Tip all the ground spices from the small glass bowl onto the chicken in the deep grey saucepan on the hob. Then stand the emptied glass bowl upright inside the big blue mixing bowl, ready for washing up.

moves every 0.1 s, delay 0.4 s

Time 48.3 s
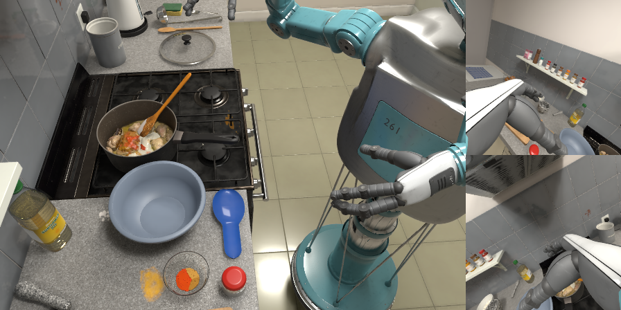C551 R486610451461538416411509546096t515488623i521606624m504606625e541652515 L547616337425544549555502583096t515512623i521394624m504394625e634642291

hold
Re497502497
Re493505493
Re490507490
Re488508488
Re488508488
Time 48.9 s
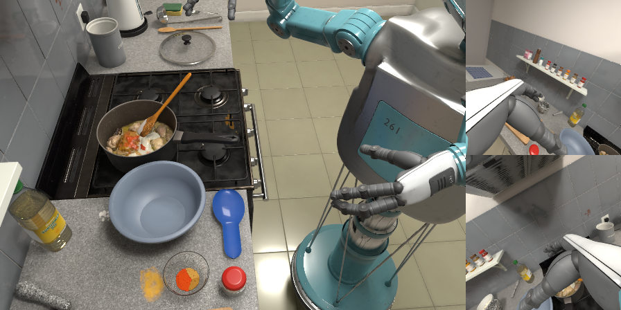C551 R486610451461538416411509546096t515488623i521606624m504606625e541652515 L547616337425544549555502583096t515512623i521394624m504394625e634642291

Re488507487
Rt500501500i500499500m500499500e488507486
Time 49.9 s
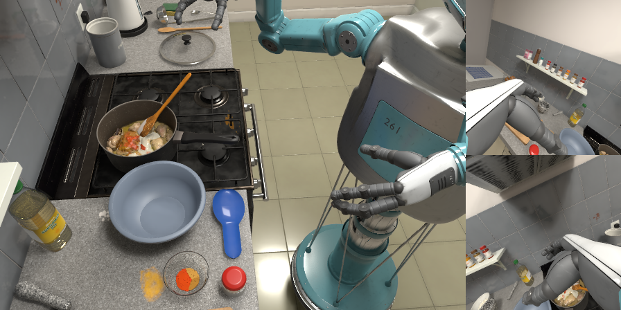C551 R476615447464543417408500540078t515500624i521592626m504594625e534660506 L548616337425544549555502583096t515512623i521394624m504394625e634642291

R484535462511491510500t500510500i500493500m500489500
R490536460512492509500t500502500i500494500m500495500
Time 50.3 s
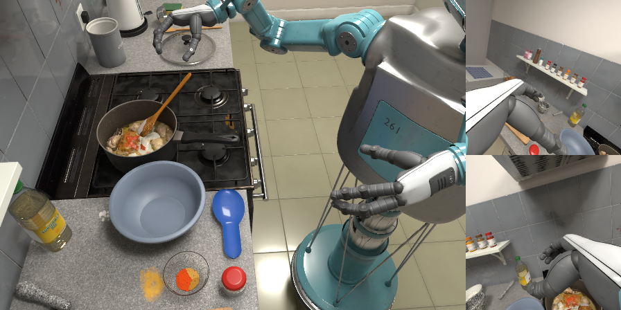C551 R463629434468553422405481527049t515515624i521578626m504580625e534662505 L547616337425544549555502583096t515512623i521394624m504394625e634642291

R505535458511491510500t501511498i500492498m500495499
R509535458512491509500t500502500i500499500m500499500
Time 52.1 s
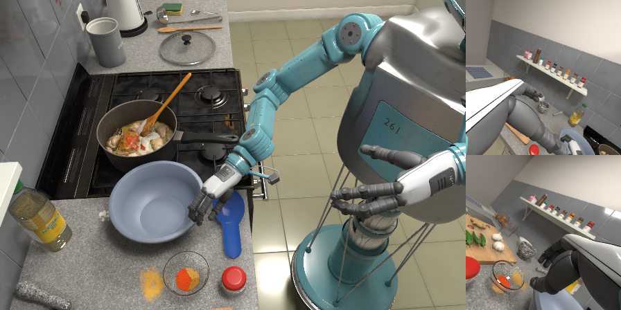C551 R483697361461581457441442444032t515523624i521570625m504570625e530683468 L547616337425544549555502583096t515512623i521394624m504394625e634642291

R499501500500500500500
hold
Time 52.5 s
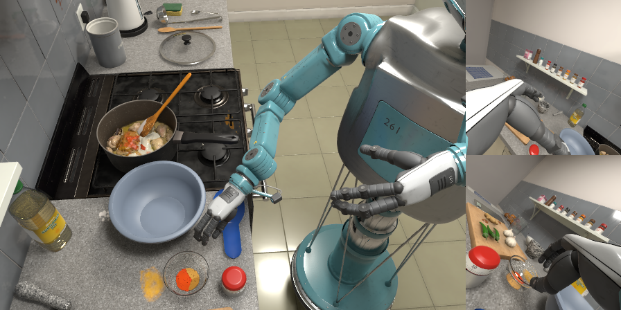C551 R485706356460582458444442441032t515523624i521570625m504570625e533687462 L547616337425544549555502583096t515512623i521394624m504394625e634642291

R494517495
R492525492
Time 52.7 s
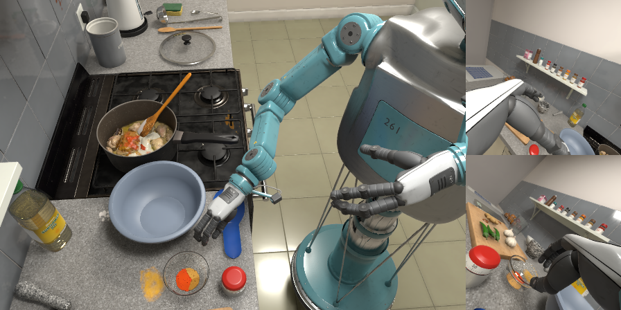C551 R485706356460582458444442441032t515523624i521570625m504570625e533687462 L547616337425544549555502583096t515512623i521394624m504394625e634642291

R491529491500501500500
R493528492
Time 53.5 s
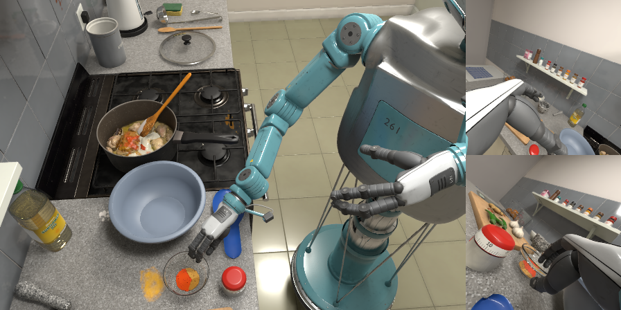C551 R480722351460582459443443441032t515523624i521570625m504570625e538691454 L547616337425544549555502583096t515512623i521394624m504394625e634642291

hold
hold
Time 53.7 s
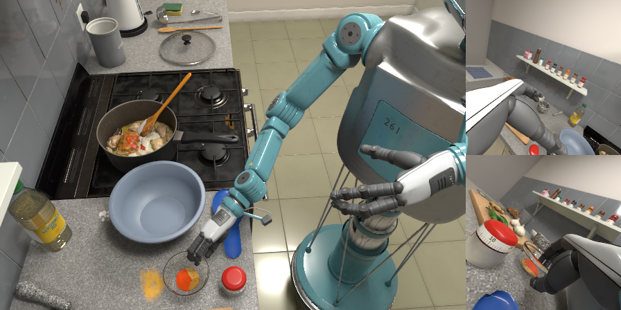C551 R479724350460582459443442441032t515523624i521570625m504570625e539692452 L547616337425544549555502583096t515512623i521394624m504394625e634642291

Rt500504500i500496500m500496500
Rt500506500i500495500m500495500
Rm500495500
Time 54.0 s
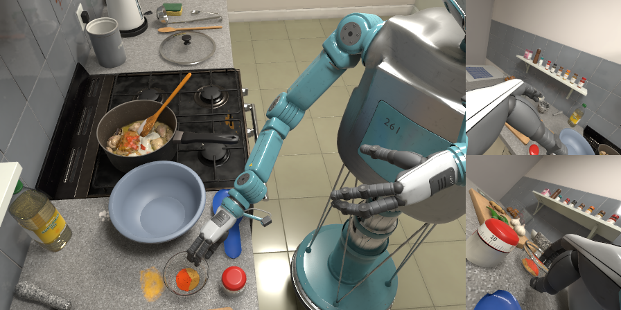C551 R479724350460582459443442441032t515523624i521570625m504570625e539692452 L547616337425544549555502583096t515512623i521394624m504394625e634642291

Rt500505500i500495500m500495500
Rt500504500i500495500m500495500
Rt500504500i500495500m500495500
Rt500504500i500495500m500495500
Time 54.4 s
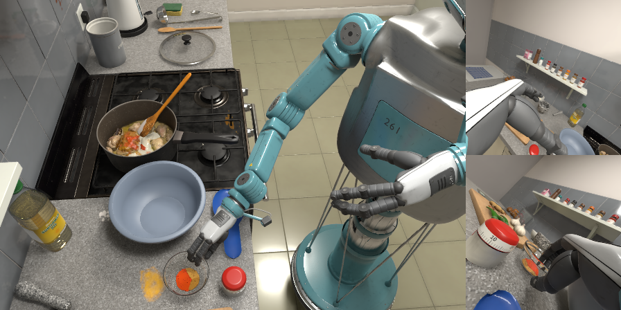C551 R479724350460582459443442441027t515526624i521567625m504568625e539692452 L547616337425544549555502583096t515512623i521394624m504394625e634642291

Rt500504500i500495500m500495500
Rt500505500i500495500m500495500
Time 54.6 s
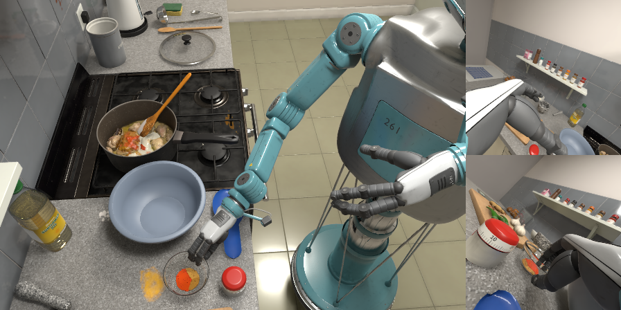C551 R479724350460582459443442441021t515529624i521565625m504565625e539692452 L547616337425544549555502583096t515512623i521394624m504394625e634642291

Rt500505500i500495500m500495500
Rt500505500i500494500m500495500
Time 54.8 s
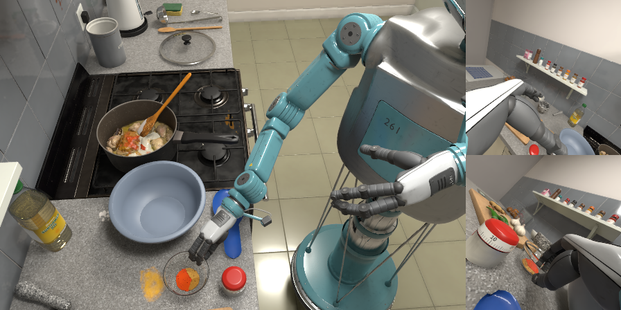C551 R479724350460582459443442441015t515531624i521562625m504562625e539692452 L547616337425544549555502583096t515512623i521394624m504394625e634642291

Rt500505500i500494500m500495500
Rt500509497i500494498m500497498
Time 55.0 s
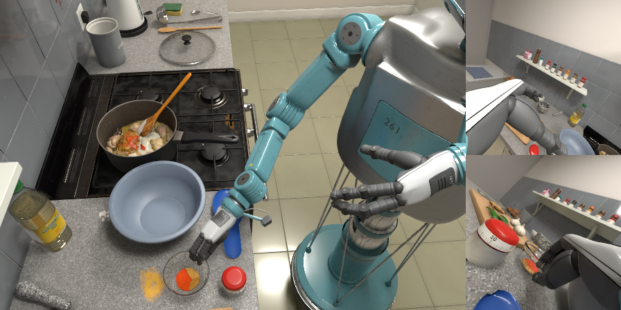C551 R479724350460582459443442441010t516534624i521559626m504559625e539692452 L547616337425544549555502583096t515512623i521394624m504394625e634642291

Rt502521491i499487493m500494496
Rt504532483i498481489m501491494
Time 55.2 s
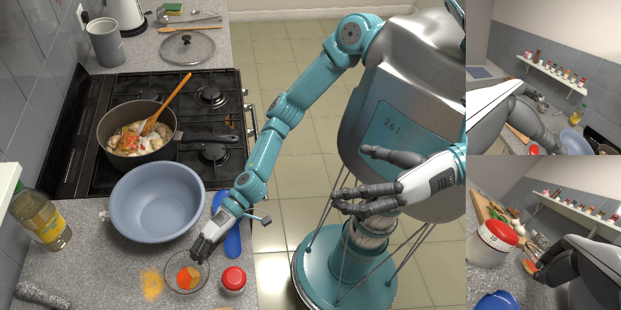C551 R479724350460582459443442441005t516536625i521556626m504556625e539692452 L547616337425544549555502583096t515512623i521394624m504394625e634642291

Rt504532483i498481489m501490494
R500496500t504531484i497479489m501488494
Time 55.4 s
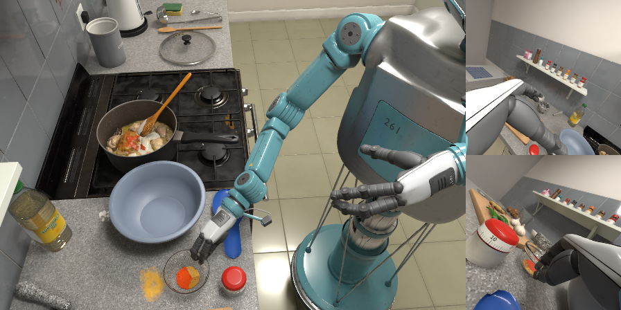C551 R479724350460582459443442441002t516538625i521554626m504555626e539692452 L547616337425544549555502583096t515512623i521394624m504394625e634642291

R500485500499500500500
R500473500
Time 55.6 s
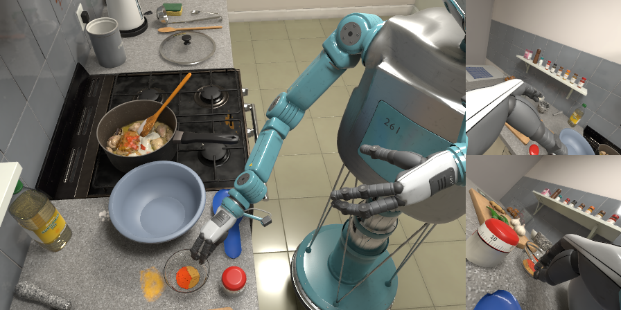C551 R479725350460582459443443441000t515539624i522552625m504554625e539692452 L547616337425544549555502583096t515512623i521394624m504394625e634642291

R500462500
R500458500t505533482i497477488m499487493
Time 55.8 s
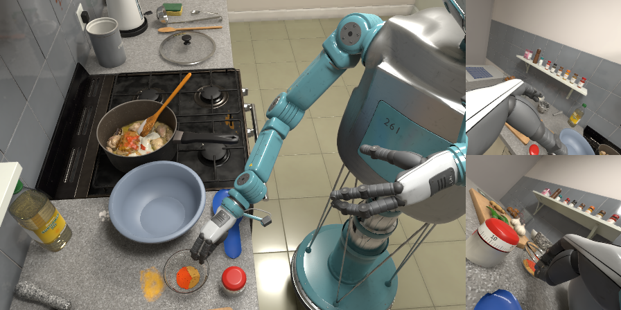C551 R479725350460582459443443441000t515541623i521552625m505554625e539692452 L547616337425544549555502583096t515512623i521394624m504394625e634642291

R500462500t505535480i497476487m499486492
R500472500
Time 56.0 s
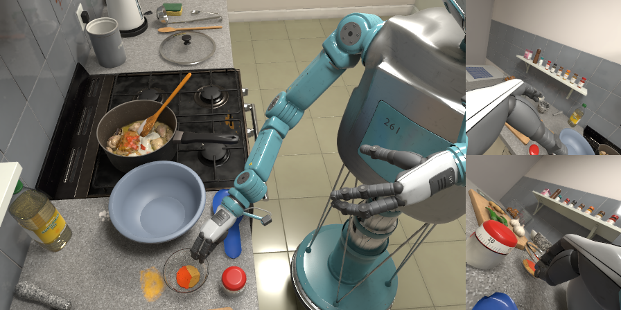C551 R479722350460582459443442441000t515541624i522552625m505554625e538691453 L547616337425544549555502583096t515512623i521394624m504394625e634642291

R500485500t506535480m503488493
Rt505536480i498475487
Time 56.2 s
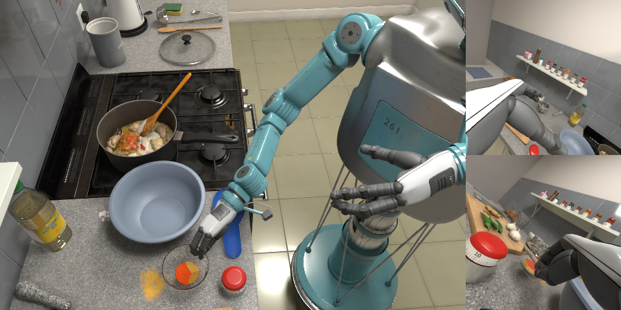C551 R479715350460582458443442441000t515541624i522552625m506554625e535689454 L547616337425544549555502583096t515512623i521394624m504394625e634642291

hold
hold
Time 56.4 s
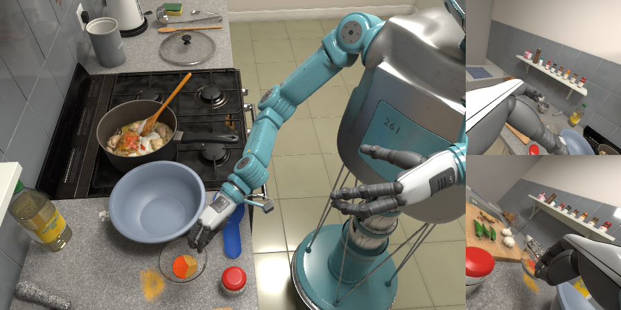C551 R479706350460582458443442441000t515541624i521552625m502553625e532687455 L547616337425544549555502583096t515512623i521394624m504394625e634642291

hold
hold
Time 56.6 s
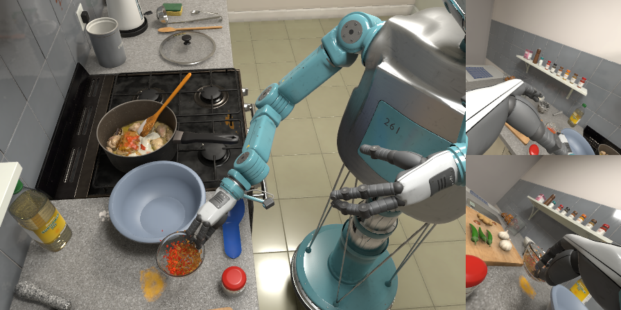C551 R479702350460582458443442441000t515541624i520552625m502552624e531686455 L547616337425544549555502583096t515512623i521394624m504394625e634642291

hold
R485490501
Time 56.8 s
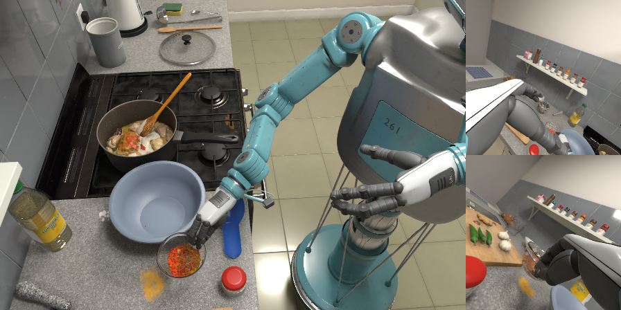C551 R479702350460582458443442441000t516541624i521552625m506552625e531686455 L547616337425544549555502583096t515512623i521394624m504394625e634642291

R469481504
R458476512500499500500e472473508
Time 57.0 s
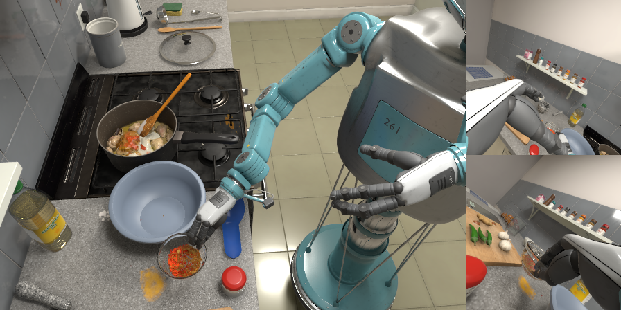C551 R479702350460582458443442441000t516541624i521552625m507553625e531686455 L547616337425544549555502583096t515512623i521394624m504394625e634642291

R456478522e473470517
R457479533
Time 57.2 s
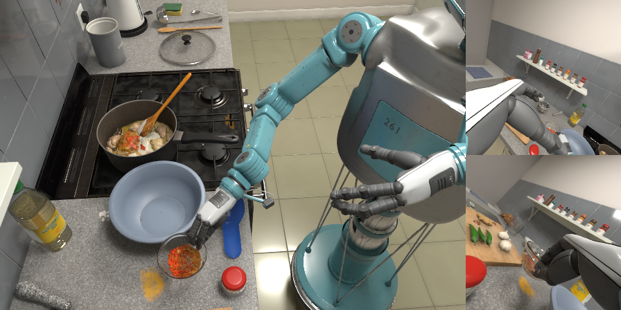C551 R479703350460582458443442441000t516541624i522552625m507553625e531686455 L547616337425544549555502583096t515512623i521394624m504394625e634642291

R462483540500499500500
R467486545
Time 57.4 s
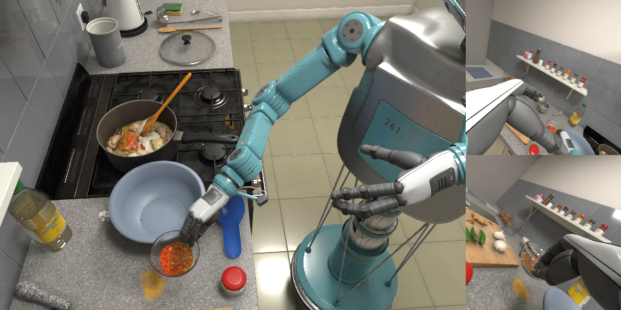C551 R473699351460582458443442441000t515541624i522552625m507553625e527683455 L548616337425544549555502583096t515512623i521394624m504394625e634642291

R470488548501499500500
R474488550503499500500
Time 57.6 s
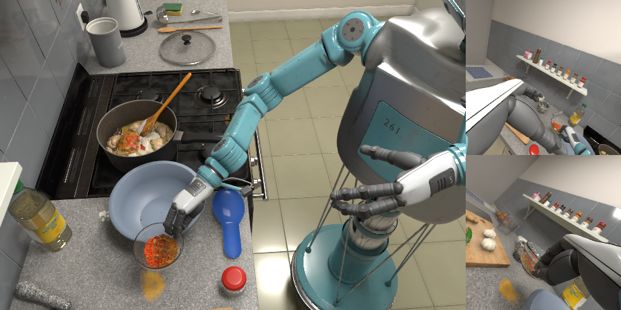C551 R463694355461582458443443441000t515541624i522552625m507553625e521676458 L547616337425544549555502583096t515512623i521394624m504394625e634642291

R477488551506499499500
R480487551509499499500
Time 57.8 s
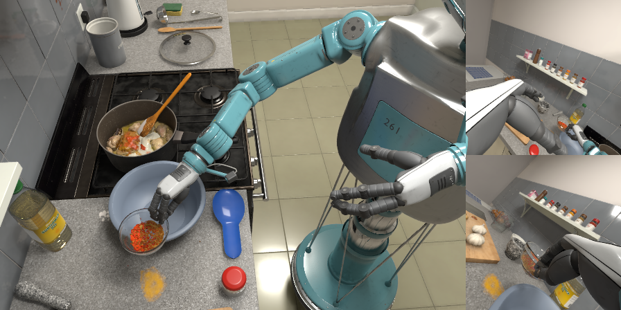C551 R455690363461582458444443440000t515541624i522552625m507553625e517670464 L547616337425544549555502583096t515512623i521394624m504394625e634642291

R481485551512498499500
R483483551516498498500
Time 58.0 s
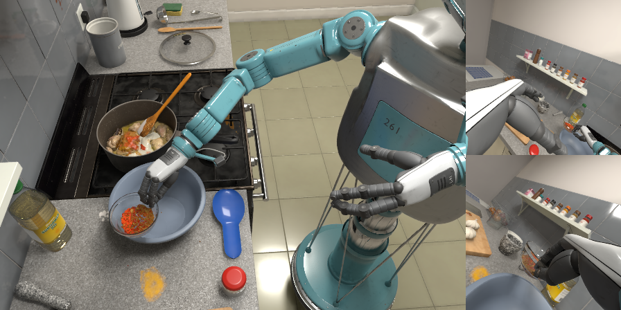C551 R450689371461582458444443440000t515541624i522552625m507553625e515664472 L547616337425544549555502583096t515512623i521394624m504394625e634642291

R486482550518498498500
R489482548519498498500
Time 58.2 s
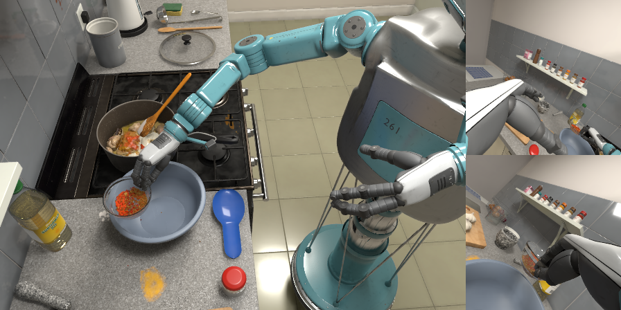C551 R444686384462584462444446437000t515541624i522552625m507553625e514657479 L547616337425544549555502583096t515512623i521394624m504394625e634642291

R490483547520498498500
R490484546520498499500
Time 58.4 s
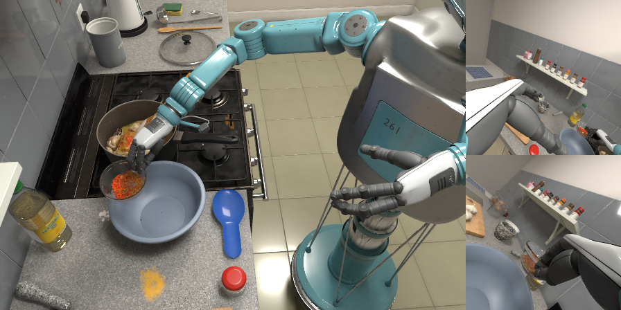C551 R439683395463587469445452432000t515541624i522552625m507553625e513648485 L547616337425544549555502583096t515512623i521394624m504394625e634642291

R492486545520498499500
R493487545520498499500
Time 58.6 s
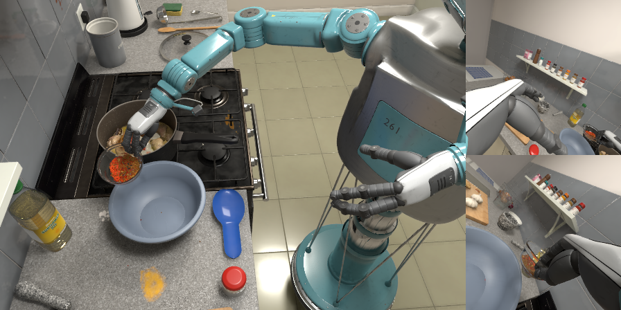C551 R436679407464591480445462425000t515541624i522552625m507553625e513642489 L547616337425544549555502583096t515512623i521394624m504394625e634642291

R495488544520498499500
R497491542520498500500
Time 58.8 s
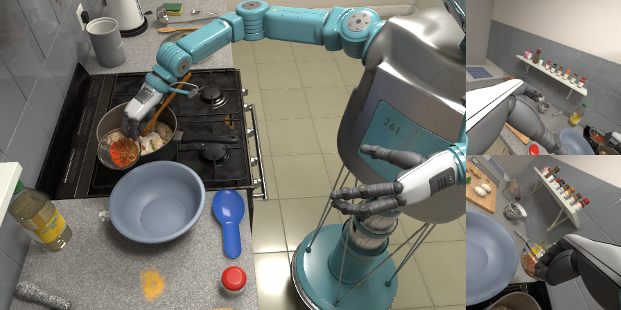C551 R434676417466594493446474420000t515541624i522552625m507553625e514639491 L547616337425544549555502583096t515512623i521394624m504394625e634642291

R498493541520498500500
R500496539520498500500
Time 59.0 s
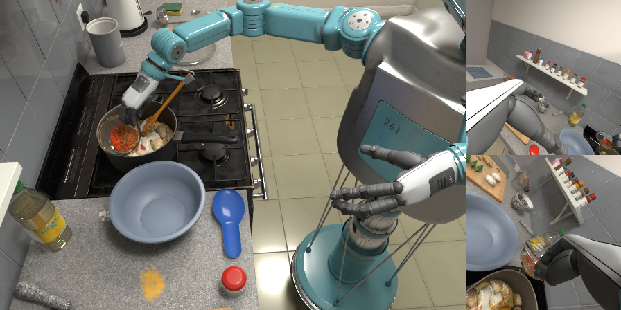C551 R432673428466594506447486416000t515541624i522552625m507553625e514636492 L547616337425544549555502583096t515512623i521394624m504394625e634642291

R501499535520499500500
R503501527520499500500
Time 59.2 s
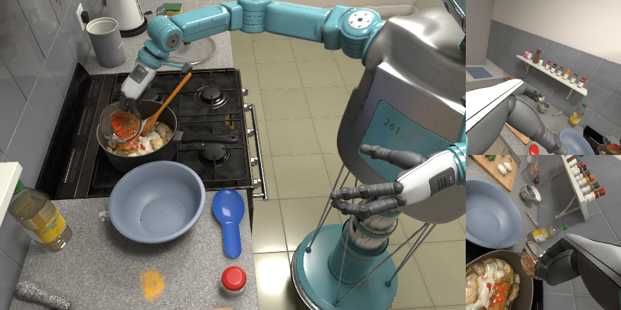C551 R431670438467592519449499414000t515541624i522551625m507553625e514634493 L547616337425544549555502583096t515512623i521394624m504394625e634642291

R504502519520498500500
R503504511520498501500
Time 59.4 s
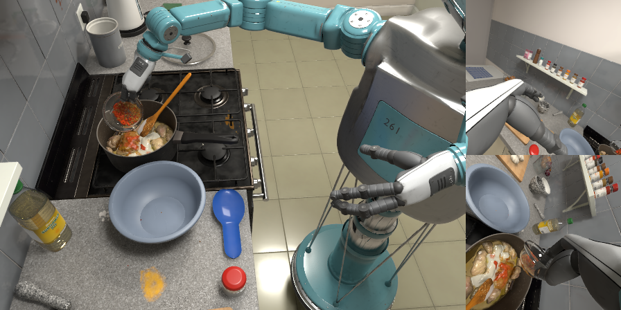C551 R430668447466589532450512414000t515541624i521551625m507553625e514633493 L547616337425544549555502583096t515512623i521394624m504394625e634642291

R503505504520499501500t506536480m498486493
R503506497520499501500e492501486
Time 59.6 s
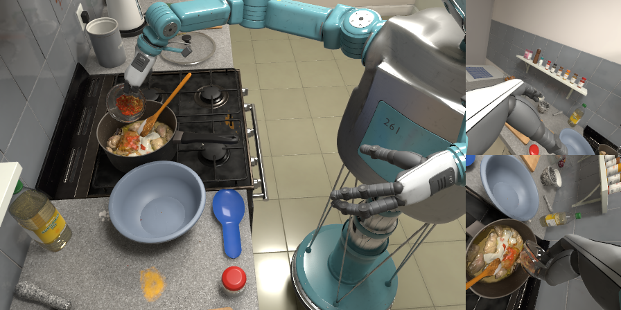C551 R430668455466583544451524416000t515541624i521551625m507553625e515632494 L547616337425544549555502583096t515512623i521394624m504394625e634642291

R503506492520499501500
R502506488520498501500
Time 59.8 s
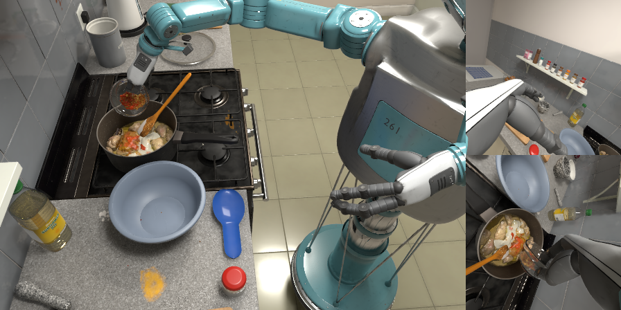C551 R431668460465576555452536420000t515541624i521551625m507554625e515632494 L547616337425544549555502583096t515512623i521394624m504394625e634642291

R502507485520498501500
R501506484520499501500
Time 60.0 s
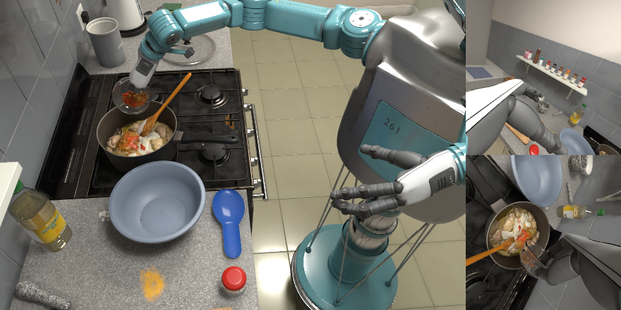C551 R432669462464569563453544424000t515541624i521551625m507554625e514633492 L547616337425544549555502583096t515512623i521394624m504394625e634642291

R501505483520499501500
R502504482520498502500
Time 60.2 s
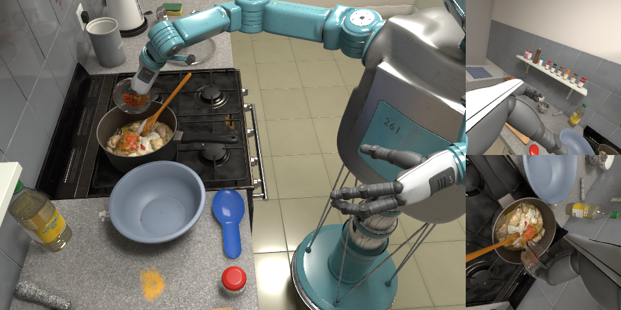C551 R432670461463556574453557433000t515541624i521551625m504553625e512633489 L547616337425544549555502583096t515512623i521394624m504394625e634642291

R502504482520498502500
R502504483519499502500
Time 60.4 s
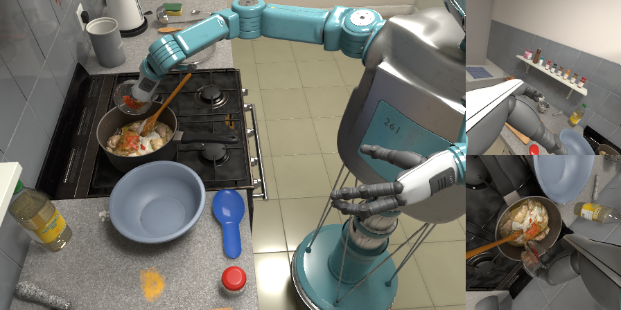C551 R433671458461544581453566441000t515541624i521551625m504553625e510635484 L547616337425544549555502583096t515512623i521394624m504394625e634642291

R502504483519499502500m501485492
R503505484520498502500
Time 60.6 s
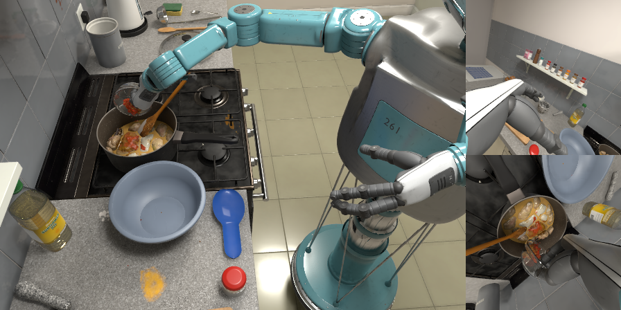C551 R433671456461535585453572449000t515541624i521551625m504553625e508636478 L547616337425544549555502583096t515512623i521394624m504394625e634642291

R503505485520498502500
R503506486520498502500t505536479m497486492
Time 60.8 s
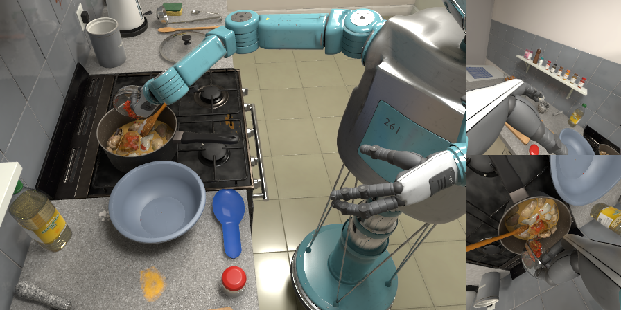C551 R433672451459518589453580462000t515541624i521551625m504553625e506638472 L547616337425544549555502583096t515512623i521394624m504394625e634642291

R503506486520498502500
R503507487519499502500
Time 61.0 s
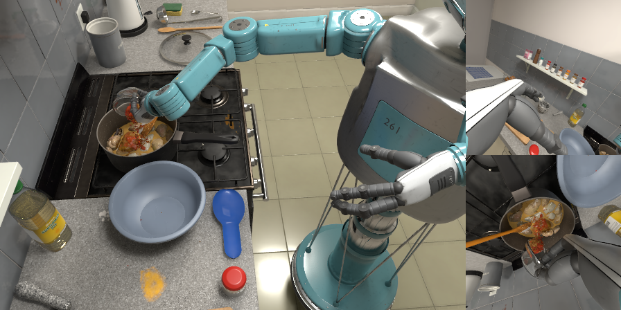C551 R433672448458505591452583473000t515541624i521551625m505553625e505640465 L547616337425544549555502583096t515512623i521394624m504394625e634642291

R502506489518499502500
R502505492515499502500
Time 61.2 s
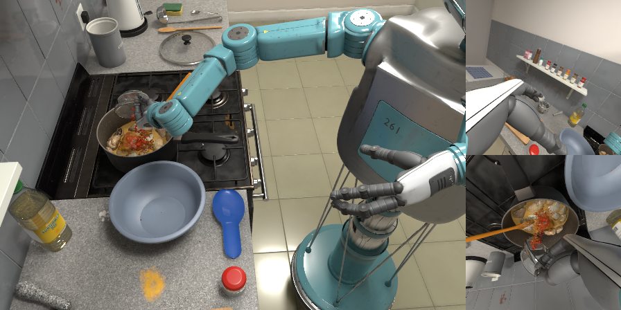C551 R434673444456490590451586485000t515540624i521550625m509553625e505642460 L547616337425544549555502583096t515512623i521394624m504394625e634642291

R502504494511498502500
R501503497506499501500
